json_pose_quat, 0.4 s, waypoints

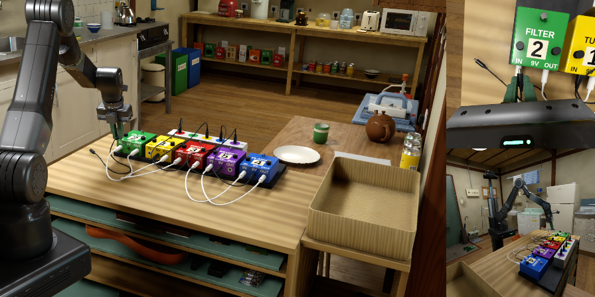R 621 247 97, 24 12 -96, 44 -90 0, 11. Base. Camera -536 -970 720, 77 52 -37, 57 -82 5
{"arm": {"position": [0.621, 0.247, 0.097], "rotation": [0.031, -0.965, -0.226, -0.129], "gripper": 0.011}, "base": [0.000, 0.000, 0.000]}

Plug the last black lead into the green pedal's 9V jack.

{"arm": {"position": [0.621, 0.221, 0.053], "rotation": [0.012, -0.984, -0.119, -0.132], "gripper": 0.000}}
